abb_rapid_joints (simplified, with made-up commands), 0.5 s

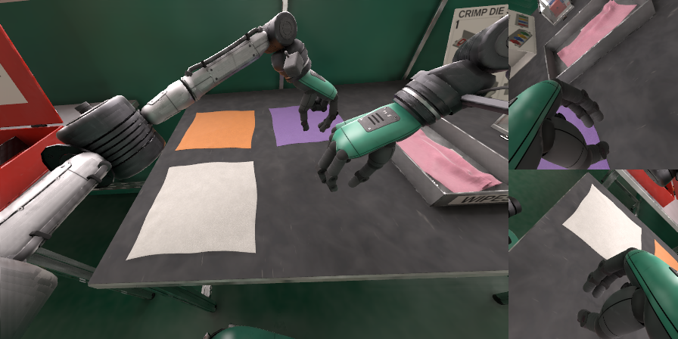R joints 87 48 -52 112 109 -86 -39, 452 -86 89, 0 1 -100, -21 98 1, 22, tips 15 28 125, 23 65 126, 6 66 126, -10 40 66, -21 40 59. L joints 105 15 -70 62 98 -74 -33, 641 -43 88, 0 0 -100, -20 98 0, 25, tips 15 -27 125, 24 -67 126, 6 -67 126, -10 -40 66, -22 -40 59. Torso joints 111. Base. Head 12 28. Camera 226 18 338, 67 18 -72, 20 -98 -7
T_ROB_R: MoveAbsJ [86.7,48.2,-52.0,112.1,108.9,-86.4,-39.4], v10, fine, tool0;
T_ROB_R: g_MoveTo 22.0;
T_ROB_R: Set_thumb [15.2,28.4,124.8];
T_ROB_R: Set_index [23.4,65.2,125.6];
T_ROB_R: Set_middle [6.4,65.7,125.7];
T_ROB_R: Set_ring [-9.9,39.9,66.2];
T_ROB_R: Set_little [-21.0,39.6,59.5];
T_ROB_L: MoveAbsJ [105.1,14.6,-70.1,62.0,97.7,-73.8,-33.3], v10, fine, tool0;
T_ROB_L: g_MoveTo 25.4;
T_ROB_L: Set_thumb [14.8,-26.8,124.7];
T_ROB_L: Set_index [24.2,-67.0,125.9];
T_ROB_L: Set_middle [6.3,-67.3,125.6];
T_ROB_L: Set_ring [-9.9,-40.1,65.8];
T_ROB_L: Set_little [-21.8,-39.6,59.1];
Set_torso [111.1];
Set_base [0.0,0.0,0.0];
Set_head [12.0,27.9];

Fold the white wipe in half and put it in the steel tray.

T_ROB_R: MoveAbsJ [89.9,36.6,-58.4,116.8,101.1,-80.6,-24.7], v300, fine, tool0;
T_ROB_R: g_MoveTo 54.7;
T_ROB_R: Set_thumb [15.2,11.4,124.8];
T_ROB_R: Set_index [23.4,81.4,125.7];
T_ROB_R: Set_middle [6.5,81.9,125.7];
T_ROB_R: Set_ring [-9.9,40.0,65.5];
T_ROB_R: Set_little [-20.7,39.6,59.6];
T_ROB_L: MoveAbsJ [101.3,34.4,-68.5,82.9,100.9,-75.0,-31.6], v200, fine, tool0;
T_ROB_L: g_MoveTo 54.7;
T_ROB_L: Set_thumb [14.8,-12.0,124.7];
T_ROB_L: Set_index [23.2,-81.3,125.8];
T_ROB_L: Set_middle [6.3,-81.5,125.6];
T_ROB_L: Set_ring [-10.0,-40.1,65.0];
T_ROB_L: Set_little [-21.3,-39.7,58.5];
Set_base [0.0,0.2,0.0];
